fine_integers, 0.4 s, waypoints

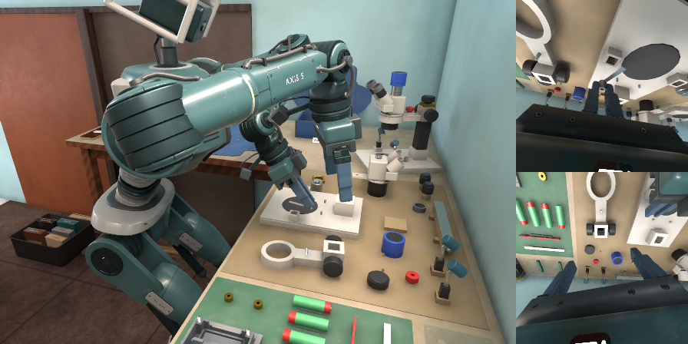R 407 -263 192, 17 2 -98, -13 99 0, 98. L 364 -129 74, 56 -5 -83, 10 100 0, 12. Base. Camera 325 -852 472, -9 91 -41, 100 10 -1
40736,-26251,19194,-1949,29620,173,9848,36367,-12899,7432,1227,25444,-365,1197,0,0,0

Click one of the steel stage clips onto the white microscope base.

40742,-26241,19194,-1950,29623,172,9847,39410,-9910,6806,-2075,25410,610,0,-10,0,1
